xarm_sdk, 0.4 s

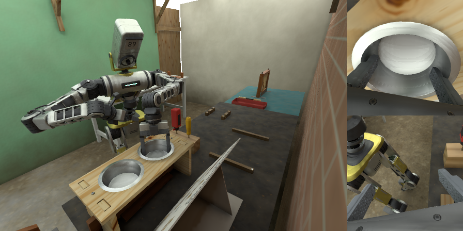R 292 -118 217, -45 69 -57, 83 55 1, 110. L 557 -102 159, 23 -13 -97, 49 87 0, 89. Base. Camera 1061 -353 561, -75 52 -40, 58 81 -4
right.set_servo_cartesian([292.4, -118.3, 216.8, 179.4, -55.1, 124.1])
right.set_gripper_position(850)
left.set_servo_cartesian([556.9, -101.8, 158.6, -180.0, 15.2, 150.4])
left.set_gripper_position(688)
base.move(0.0, 0.0, 0.0)

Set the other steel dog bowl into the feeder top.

right.set_servo_cartesian([292.3, -118.3, 216.8, 179.4, -55.1, 124.1])
left.set_servo_cartesian([556.9, -101.8, 156.6, -180.0, 15.2, 150.4])
left.set_gripper_position(708)
base.move(0.2, -0.1, 0.0)
